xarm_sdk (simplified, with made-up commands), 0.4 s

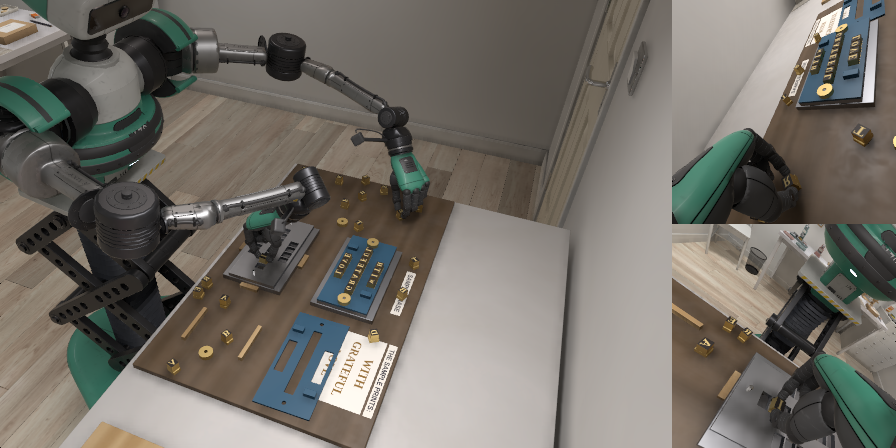R 438 -51 49, 1 -1 -100, -100 4 -1, 4, tips 16 34 124, 16 61 125, 6 45 63, -10 43 56, -22 41 51. L 664 229 36, 0 0 -100, -70 71 0, 6, tips 15 -32 124, 16 -62 125, 6 -43 74, -10 -40 66, -22 -39 60. Base. Camera 859 -797 832, -26 73 -63, 93 36 3
right.set_servo_cartesian([437.8, -51.4, 48.6, -179.6, -0.5, -92.2])
right.set_gripper_position(36)
right.move_thumb(15.7, 33.9, 124.4)
right.move_index(15.6, 60.6, 125.2)
right.move_middle(6.4, 45.2, 62.6)
right.move_ring(-9.6, 42.6, 55.9)
right.move_little(-21.8, 41.3, 50.7)
left.set_servo_cartesian([663.6, 228.8, 36.2, -179.9, 0.2, -135.2])
left.set_gripper_position(49)
left.move_thumb(15.2, -31.9, 124.2)
left.move_index(15.5, -61.6, 125.2)
left.move_middle(6.1, -43.4, 74.2)
left.move_ring(-9.8, -40.3, 66.1)
left.move_little(-21.6, -38.9, 59.8)
base.move(0.0, 0.0, 0.0)

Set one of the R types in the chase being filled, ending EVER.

right.set_servo_cartesian([437.8, -51.5, 48.7, -179.6, -0.5, -92.2])
right.set_gripper_position(83)
right.move_thumb(15.6, 29.7, 124.5)
right.move_index(15.8, 64.8, 125.2)
right.move_middle(6.3, 45.2, 62.5)
right.move_ring(-9.7, 42.9, 55.9)
right.move_little(-21.5, 41.3, 50.6)
left.set_servo_cartesian([663.6, 229.0, 36.4, -179.9, 0.2, -135.2])
left.set_gripper_position(6)
left.move_thumb(15.2, -36.7, 123.4)
left.move_index(15.5, -56.6, 124.5)
left.move_middle(6.1, -43.3, 73.2)
left.move_ring(-9.8, -40.3, 65.1)
left.move_little(-20.6, -38.9, 58.8)
base.move(0.0, 0.1, 0.0)
